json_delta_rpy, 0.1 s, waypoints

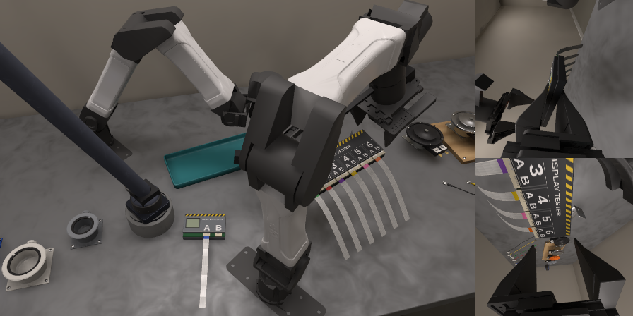R 360 -290 201, 48 -8 -87, 24 97 4, 71. L 248 -228 137, -7 -100 -6, 20 5 -98, 19. Camera -213 -459 675, 51 48 -72, 68 -73 0

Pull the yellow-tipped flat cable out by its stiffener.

{"right": {"position": {"x": -10.1, "y": -3.8, "z": 6.7}, "rotation": {"roll": -3.3, "pitch": 0.2, "yaw": 12.0}, "grip": 0.77}, "left": {"rotation": {"roll": -0.3, "pitch": -0.2, "yaw": 0.0}, "grip": 0.12}}
